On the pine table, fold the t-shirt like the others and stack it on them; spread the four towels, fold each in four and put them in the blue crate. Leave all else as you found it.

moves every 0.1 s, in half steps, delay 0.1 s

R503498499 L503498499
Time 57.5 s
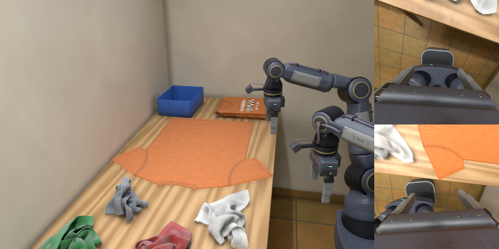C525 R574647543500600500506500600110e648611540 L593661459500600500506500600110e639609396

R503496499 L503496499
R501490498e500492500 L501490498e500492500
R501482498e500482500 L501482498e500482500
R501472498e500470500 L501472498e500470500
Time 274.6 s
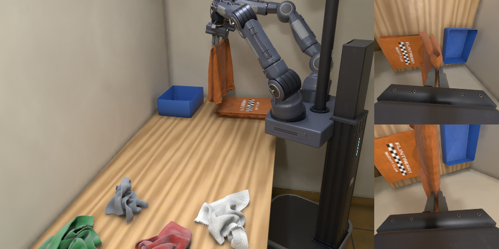C525 R547603760488596526408479534007e627559718 L531603717488596527408479534007e560552625

B522460529
B518466524
B514473519
B509482512
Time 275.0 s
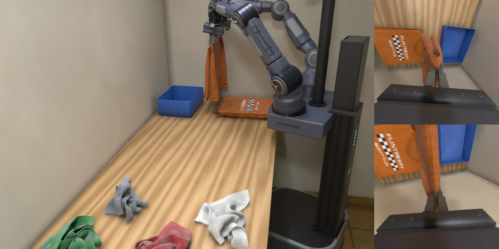C525 R540603769486596525406479527007e624559732 L527603725486596526406479527007e563552635

B505491507
hold
hold
hold
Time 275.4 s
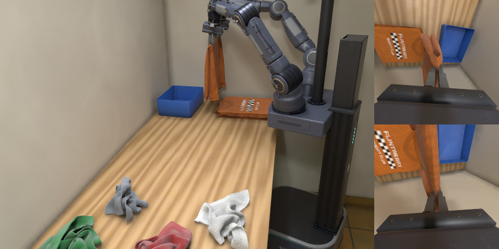C525 R539602769485596525406479526007e623559735 L527602724486596526406479526007e564552636

hold
hold
hold
hold
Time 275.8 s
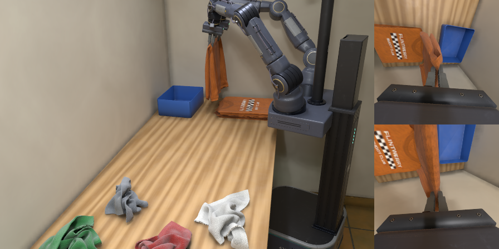C525 R539603770486596525406479526007e623559735 L527603725486596526406479526007e563552636

hold
hold
hold
hold
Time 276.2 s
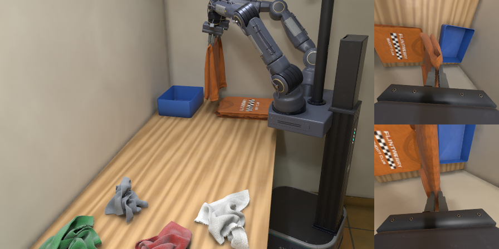C525 R539603770486596525406479526007e623559735 L527603725486596526406479526007e563552636

hold
hold
hold
hold
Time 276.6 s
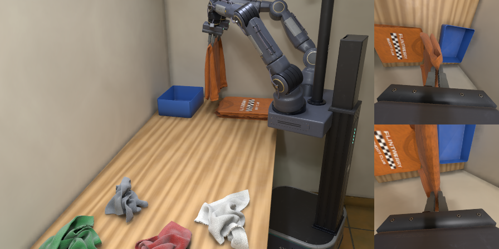C525 R539603770486596525406479526007e623559735 L527603725486596526406479526007e563552636

hold
hold
hold
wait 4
R496502500 L494504498
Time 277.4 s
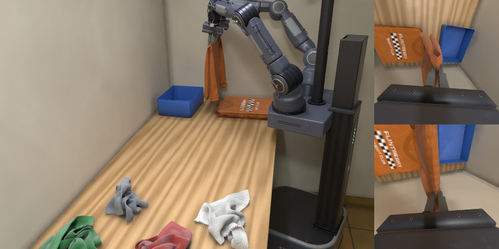C525 R539603770486596525406479526007e623559735 L527603725486596526406479526007e563552636

R488508500 L487510499
R482518498 L479518499
R479526499 L479524499500500500500
R484536499500502500500 L483534501
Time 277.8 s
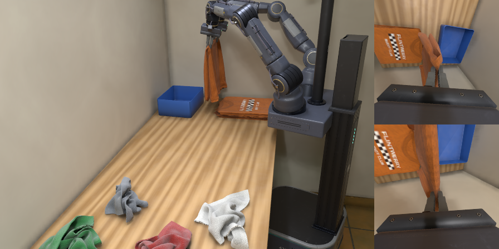C525 R536606770486596525406479526007e619562735 L523606725486596526406479526007e562554637

R490540501 L489542502
R497546501 L497546501
R506542499 L505542496
R520536494 L520536491
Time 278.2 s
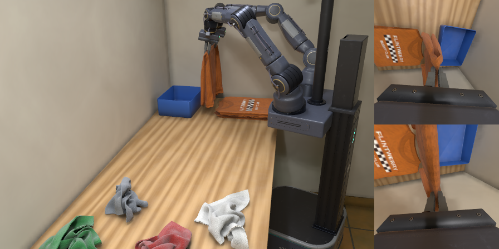C525 R534615770486596525406479527007e619563736 L522615725486596526406479526007e560555637

R534526488 L534528488
R544518488502498501500 L544518488501500503500
R547512485502498504500 L546510487501500506500
R547506485501500506500 L546506487501500506500
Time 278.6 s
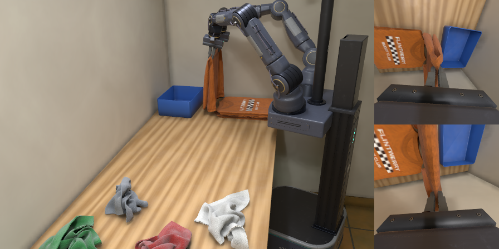C525 R542620768485595526406478526007e628557737 L529620723484595526406477526007e563552634

R547502485501500506500 L547504485
R547502485 L547504485501500503500
R547504485502500504500 L547504485501500506500
R547506485501500506500 L547506485501500506500
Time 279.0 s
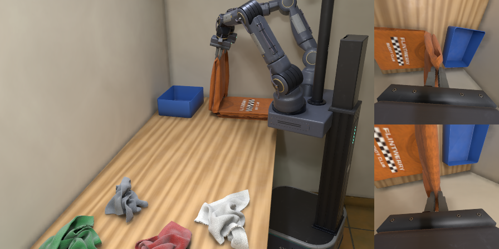C525 R551621765482594527407474526007e638552736 L538621720482595527407474526007e568548630

R546508487501500506500 L547508485501500506500
R544512488501500506500 L544512488502500504500e510492488
R542518487 L539516487502500504500
R539522487501498503500 L539524487502498504500
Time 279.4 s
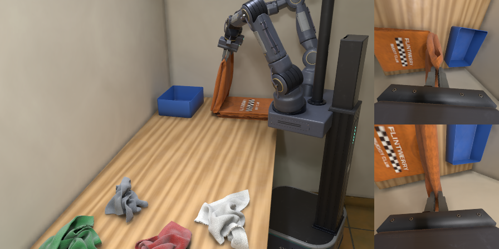C525 R560624763478593528408471526007e648548734 L547624718479594528408471526007e571546627

R536526488501498506500 L539528487501500506500
R536530488501500506500 L536530488
R536532488 L535530489500500504500
R535532489501500503500 L535532489502498504500
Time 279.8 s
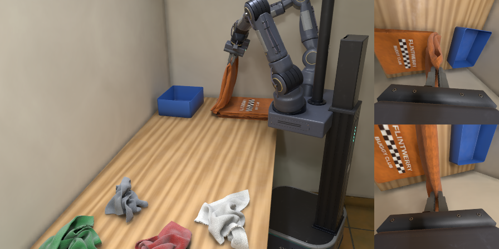C525 R567631760475593529409468526007e653546733 L555630716476593528409468526007e574544627

R534532491502500504500 L535534489502500504500e528490511
R535530489501500506500 L534532488502500504500e550486518
R535532487 L535532489500500504500e565484525
R534530488501500503500 L535532489e566486526
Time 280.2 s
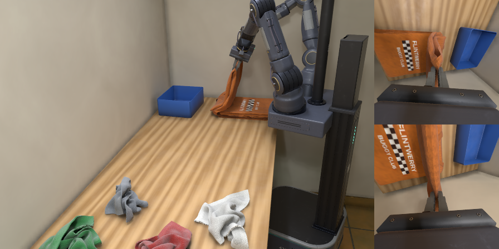C525 R574637759473592529410465526007e658545732 L562638714473592529410465526007e583542631

R533532490502500504500 L533532490501500503500e564490527
R529530492 L528528490502500504500e557492522
R524524492 L524524489e548496521
R519518493 L517518492501498503500e537498517
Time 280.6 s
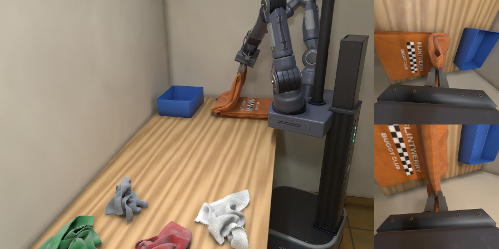C525 R580644757471591530411463525007e660544731 L567644712471591530411463526007e595540635

R514514493501500503500 L512512496e527500513
L507506497
hold
hold
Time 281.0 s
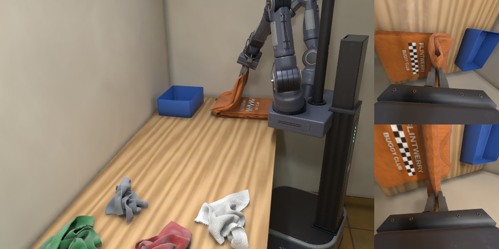C525 R582646757470591530411462525007e660544731 L569646712470591530411463525007e598540637

L500498496502500501500
hold
L501498498
hold
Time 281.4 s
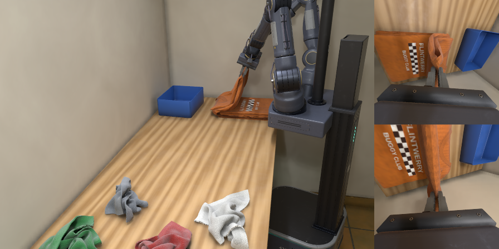C525 R582646757470591530411462525007e660544731 L569646712470591530411462525007e599540637

hold
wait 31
R500498500 L501498498500500500500
R497498501 L498500499 B499500500
R497498501 L497500501 B497500500
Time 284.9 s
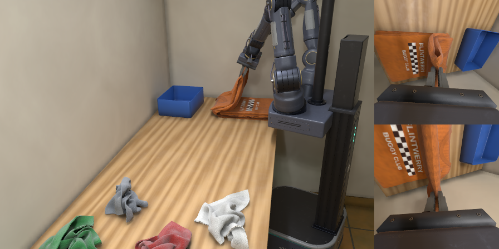C525 R582646757470591530411462525007e660544731 L569646712470591530411462525007e598540637

R494498501 L494498501 B496500500
R494498501 L496498502 B495500500
R492498505 L492498505 B494500500
R491498506 L490500505 B493500500
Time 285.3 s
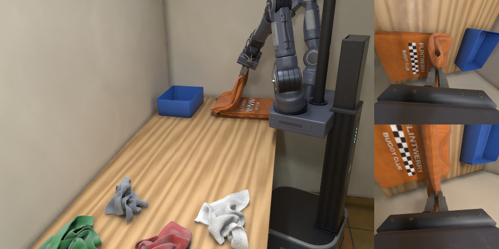C525 R582646757470591530411462525007e661545730 L569646712470591530411462525007e599541637

R488498507 L487498506 B493500500
R486498507 L486498507 B492500500
R485498509 L485498509 B490500500
R485498509 L485498509 B489500500
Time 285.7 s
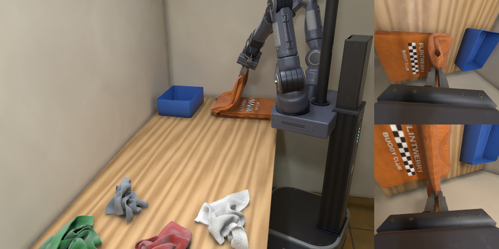C525 R581646757470591530411462526007e661545730 L569646712470591530411463525007e600541637

R484498511 L484498511 B488500500
R481498511 L481498511 B488500500
R478498512 L478498512 B487500500
R477498514 L477498514 B486500500
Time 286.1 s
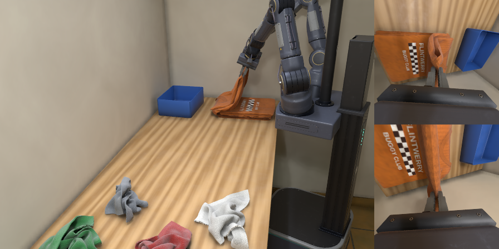C525 R582646757470591530411462526007e662547728 L569646712470591530411462525007e602543636

R477498514 L479498515 B486500500
R476496515 L476498515 B485500500
R476496515 L476498515 B485500500
R475500517 L473500516 B483500500
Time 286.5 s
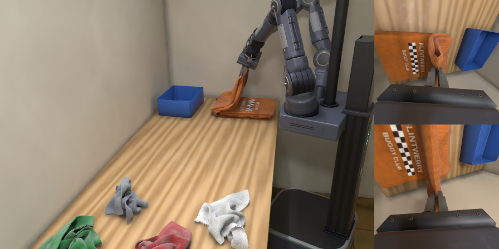C525 R581646757470591530411462525007e663549727 L569646712470591530411463525007e604544635

R476498515 L475498517 B483500499
R472498518 L473498516 B482500499
R472496518 L473498516 B483500500
R471500519 L469498518 B482500501
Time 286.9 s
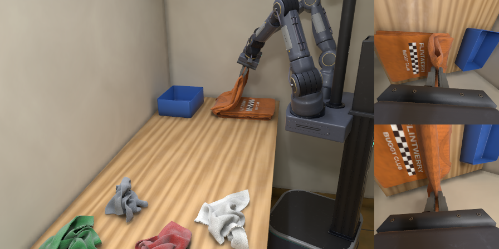C525 R582646757470591530411462526007e665551725 L569646712470591530411463525007e607546634

R472498518 L471498519 B482500500
R472498518 L474498519 B482500500
R472496518 L473498516 B482500500
R471498519 L469498518 B482500500
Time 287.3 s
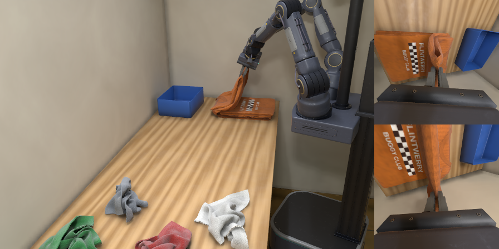C525 R582646757470591530411462526007e666554724 L569646712470591530411463525007e609549633

R472498518 L469498518 B482500499
R472496518 L474498519 B482500500
R472498518 L474498519 B482500500
R472498518 L472498518 B482500500
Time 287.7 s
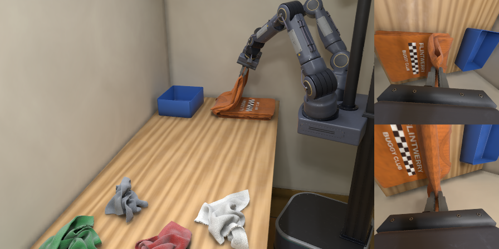C525 R582646757470591530411463526007e668558722 L569646712470591530411463525007e612552632

R475498517 L473498516 B483500500
R472498518 L472498518e474518512 B483500500
R476496515 L476496515e475518510 B484500500
R474498514 L476498515e480518513 B484500500
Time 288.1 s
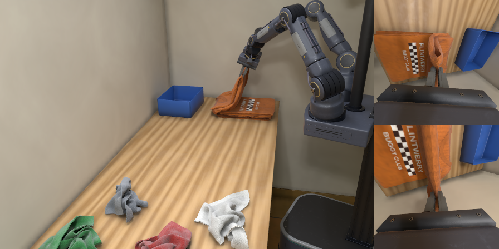C525 R582646757470591530411462526007e669562719 L569646712470591530411462525007e613555630

R476498515 L476498515e486518515 B484500500
R477498514 L476498515 B485500500
R480496513 L478498512 B486500500
R478498512 L480498513 B487500500
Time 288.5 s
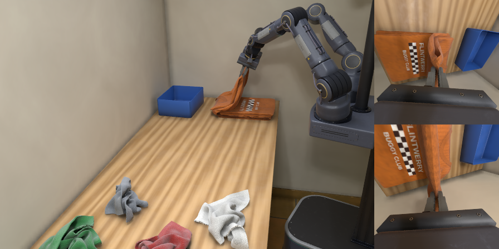C525 R582646757470591530411462526007e670565717 L569646712470591530411462525007e615559629

R480498513 L480500513 B487500500
R481498511 L481498511 B488500500
R485496509 L485498509 B489500500
R485498509 L485498509 B490500500
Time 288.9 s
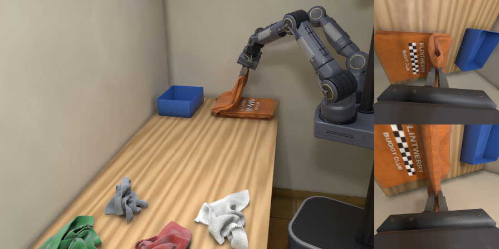C525 R582646757470591530411463526007e671569715 L569646712470591530411462525007e617562629

R486498507 L486498507 B491500500
R488498507 L488498507 B492500500
R490498505 L490498505 B492500500
R490498505 L490498505 B493500500
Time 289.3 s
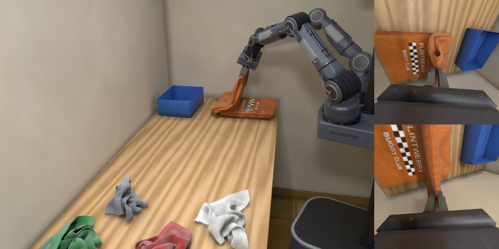C525 R582646757470591530411462526007e671571714 L569646712470591530411463525007e619564628

R493498503 L493496503 B495500500
R493496503 L495498504 B496500500
L494500501
R498498499 B498500500
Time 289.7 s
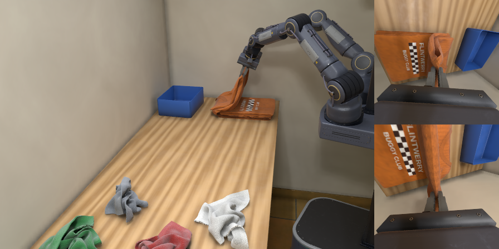C525 R582646757470591530411462526007e671573713 L569646712470591530411463525007e619565628

L499496497
hold
hold
R501498498 L501498498
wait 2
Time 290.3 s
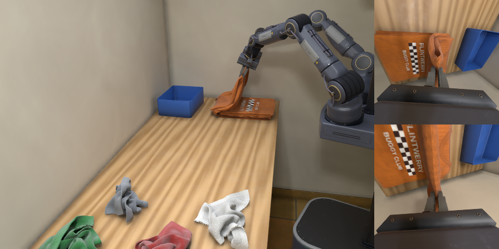C525 R582646757470591530411462526007e671573713 L569646712470591530411462525007e619565628

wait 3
R501496498e497508501 Le497508501
Re498514499 L501496498e498514499
Re499520497 Le500520496
Re500526496 Le502524497
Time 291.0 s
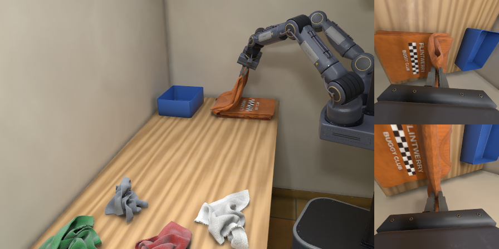C525 R582646757470591530411462526007e672575712 L569646712470591530411462525007e620567627

Re500530496 Le503530495
Re500534496 Le503534495
Re500536496 Le502536494
Re499538494 Le502536494
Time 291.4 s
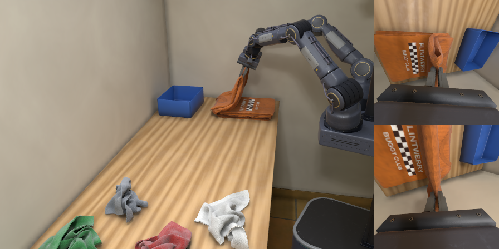C525 R582646757470591530411462526007e672581711 L569646712470591530411462525007e620573626

Re499536494 Le502536497
Re498534496 L502498497e501532498
Re498530496 Le501528498
R502498497e497524498 Le500524500
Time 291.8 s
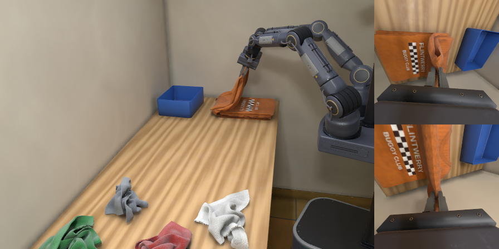C525 R582646757470591530411462526007e673587710 L569646712470591530411462525007e621579625

Re497516498 L499500497
hold
hold
hold
hold
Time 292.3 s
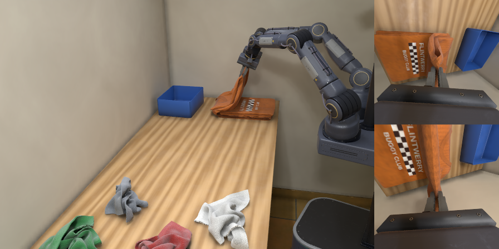C525 R582646757470591530411462526007e673589710 L569646712470591530411462525007e621581624

hold
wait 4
R508498495 L510498495
R517500492501500503500 L519500493501500503500
R528500490501500506500 L528500490501500506500
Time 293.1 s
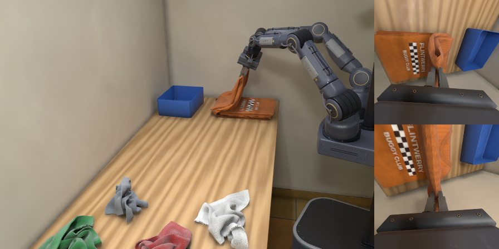C525 R584646756470590530411462526007e675587710 L571646712470590530411462525007e622580624

R534502488503500507500 L536502488503500507500
R539506487503500507500 L542506487503500507500
R542514487503498507500 L542514487502500508500
R542520487502498508500 L539520487502500508500
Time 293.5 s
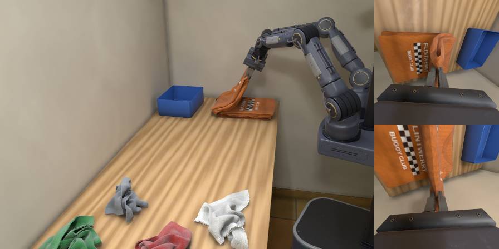C525 R591648754466588532413457525007e684581710 L579648709465588531413457525007e628575621

R537526486502500508500 L536526488503500507500
R534532488502500508500 L534532488503500507500
R528536490501500506500 L531536489502500508500
R527538491501500506500 L528538490502500508500
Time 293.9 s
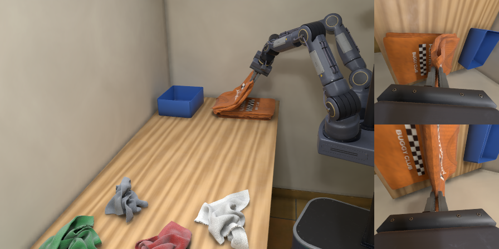C525 R598655752461586533415452524007e691577709 L585654707461586533416452524007e634572621

R527538491503500507500 L525538490503500507500
R525538490503500507500 L525540490501500506500
R524538489503500507500 L524540492501500506500e543506525
R525538490500500507500 L525540490503500507500e554508530
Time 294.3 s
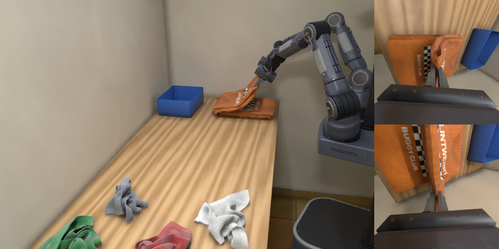C525 R603663751457584534418448523007e693576708 L590663706457584534418449524007e641572624

R527538491500500507500 L525538490503500507500e559510531
R527538491503500507500 L527536491503500507500e559514531
R526538488503500507500 L527538491502500508500e560518532
R528538490503500507500 L528538490e562522530
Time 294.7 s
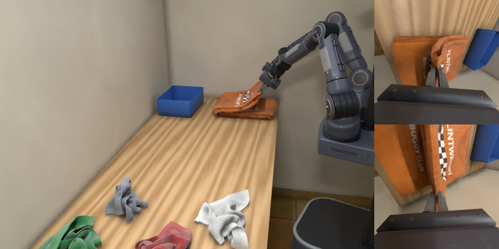C525 R608671749453581535420444523007e693575707 L596671705453581535420444523007e653575630

R528536490503500507500 L528538490501498506500
R526538488 L528536490503500507500
R526540488501500506500 L528536490503500507500e561530527
R526540488501500506500 L525536490503500507500e561534527
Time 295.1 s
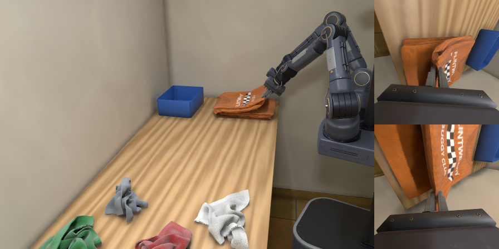C525 R614680748450579536423441522007e686573700 L601679703450579536423441522007e666580635

R526536488501500506500e412508427 L525538490501500506500e559538526
R528534494502500504500 L525540490501500506500
R528536497504500505500 L526538493501500506500
R522532495504500505500 L524536492501500506500
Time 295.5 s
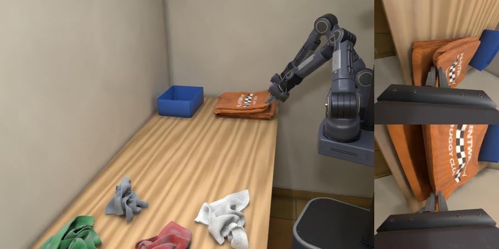C525 R620688746446576537425437521007e671576688 L607688701446576537425437521007e677588640

R520530494502502504500 L520530491
R516522494 L514524493501500503500
R510516495502500501500 L510516495e522522510
R507508497 L507508497502500501500
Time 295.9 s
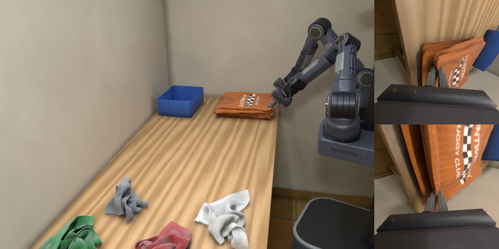C525 R622692745445575537426436521007e664580686 L609693701445575537426436521007e684593642

R504504498500500500500
hold
hold
hold
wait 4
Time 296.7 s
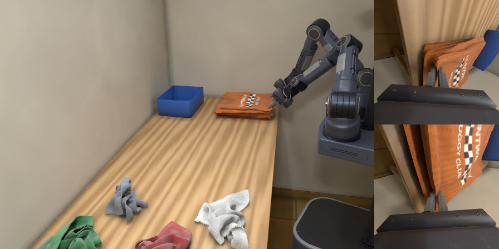C525 R622693745445574538427435521008e663581686 L610693701445574538427435521007e685594642

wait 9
R508502495 L505502496
R510504495 L510504495
R510504495
R505502496498500499505 L505502496498500499505
L502502497
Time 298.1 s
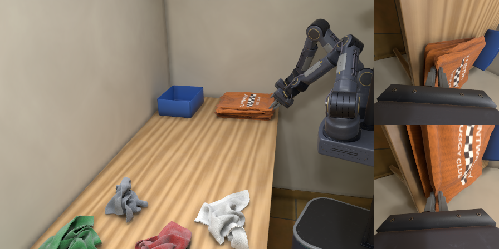C525 R623693745445574538427435521008e663581686 L611693700445574538427435520007e686595642

hold
hold
R501500498
hold
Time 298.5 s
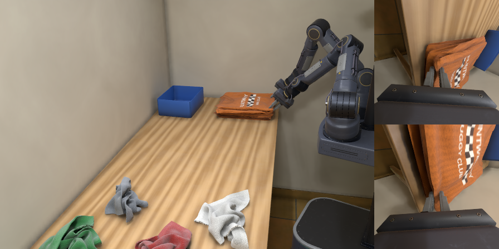C525 R624694745445575537427436521013e663581686 L611694700445575537427435521012e686595642

hold
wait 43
R501498498503500499507 L499498497500500500507
hold
R499498497500500500500
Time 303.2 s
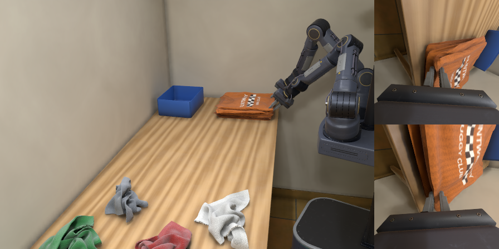C525 R624694745445575538426436521013e663581686 L611694700445575537426436521012e686594642

L501500498
hold
hold
hold
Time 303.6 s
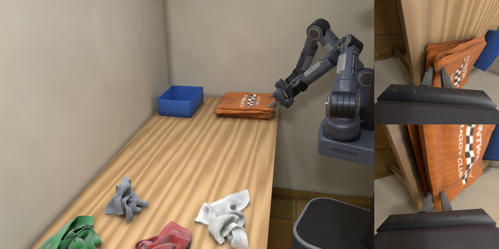C525 R624694745445575537426436521020e663581686 L611694700445575537426436521019e686594642

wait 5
R501498498500500500497
R501498498500500500509
hold
hold
hold
hold
R500498496500500500504 L501498498502500501504
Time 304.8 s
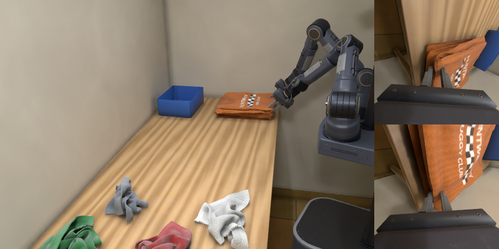C525 R624694745445575537426436521019e663581686 L611694700445575537426436521019e686594642

R506494494 L506494494
R511490490 L511488490
R516484489 L515482488
R518482487 L518482487
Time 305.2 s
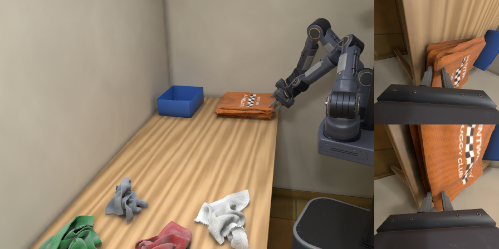C525 R625693744445575537426436521023e665579686 L612692699445575537427435521023e688593640

R516482486 L518482487
R515484488 L514484490e514492485
R511488490 L511488490e511496490
R509490494 L509492494e507498493
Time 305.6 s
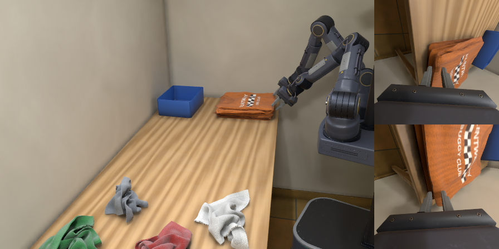C525 R628689742445575537426436521023e668576684 L615689697445574537427435521023e691591637

Le505498496
hold
L499498497
hold
